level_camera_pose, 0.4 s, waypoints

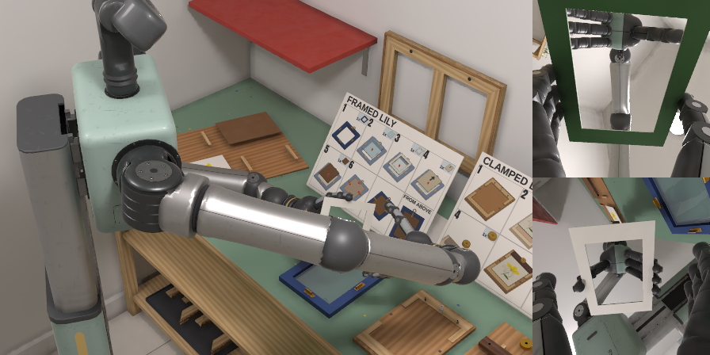R 258 1219 1355, -59 35 73, -21 81 -56, 126, tips 0 -82 142, 23 80 144, 0 80 144, -23 80 144. L 163 1207 1393, 63 -28 -72, 23 -82 52, 125, tips 0 71 145, 23 -72 146, 0 -71 146, -23 -71 146. Base. Camera 1443, 0 61 80, 100 1 0
R565805589441535573479581444126t500500500i500500500m500500500r500500500 L541802598563472428523418552125t500500500i500500500m500500500r500500500 B500500500

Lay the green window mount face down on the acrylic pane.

R563806591438535571484582445126 L542801595559468426519416551109t500474505i500513504m500515504r500515504
